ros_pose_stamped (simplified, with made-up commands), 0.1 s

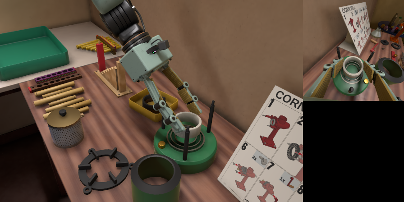R 886 -347 916, 24 -66 -71, -94 -34 0, 83. Camera 480 -800 1397, 44 69 -58, 84 -54 0
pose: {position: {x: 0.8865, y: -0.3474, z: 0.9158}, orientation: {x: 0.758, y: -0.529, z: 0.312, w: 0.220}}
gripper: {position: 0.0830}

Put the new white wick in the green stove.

pose: {position: {x: 0.8864, y: -0.3474, z: 0.8948}, orientation: {x: 0.759, y: -0.529, z: 0.311, w: 0.218}}
gripper: {position: 0.0760}
